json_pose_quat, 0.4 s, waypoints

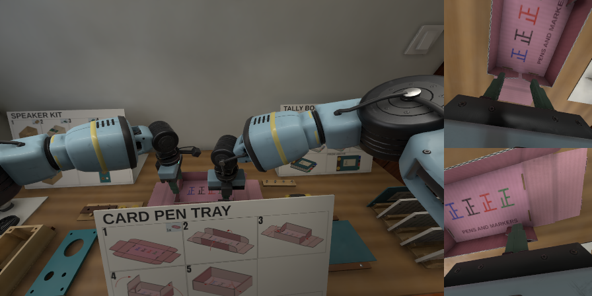R 507 -34 821, 0 -1 -100, -3 -100 1, 0. L 562 140 842, 2 -1 -100, -100 2 -2, 54. Base. Camera 211 -5 1281, 78 -4 -62, -5 -100 0
{"right": {"position": [0.507, -0.034, 0.821], "rotation": [0.003, 1.000, -0.013, -0.001], "gripper": 0.000}, "left": {"position": [0.562, 0.140, 0.842], "rotation": [0.003, -0.700, 0.715, -0.008], "gripper": 0.054}, "base": [0.000, 0.000, 0.000]}

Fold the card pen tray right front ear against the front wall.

{"right": {"position": [0.527, -0.042, 0.853], "rotation": [0.001, 1.000, -0.013, -0.002]}, "left": {"position": [0.562, 0.141, 0.827], "rotation": [-0.002, -0.700, 0.714, -0.001], "gripper": 0.056}}
